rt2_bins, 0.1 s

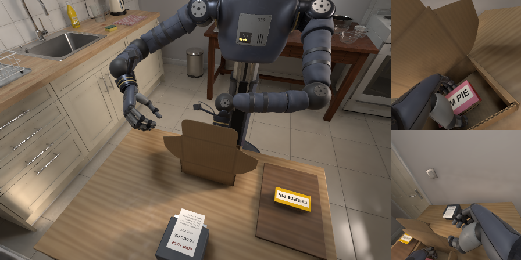R 571 -265 257, 7 82 -57, 100 -9 0, 26, tips 15 26 124, 21 68 125, 4 68 125, -12 69 122, -28 70 109. L 512 -82 45, 0 0 -100, -100 8 0, 69, tips 15 -5 124, 21 -88 125, 4 -88 126, -12 -89 122, -28 -91 109. Camera 1024 -12 680, -70 -18 -69, -24 97 -1

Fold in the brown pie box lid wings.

0 128 128 128 128 128 128 185 128 128 128 128 128 128 128 128 128 128 128 128 128 128 128 128 128 130 128 128 128 72 128 128 128 128 128 128 128 128 128 128 128 128 128 128 128
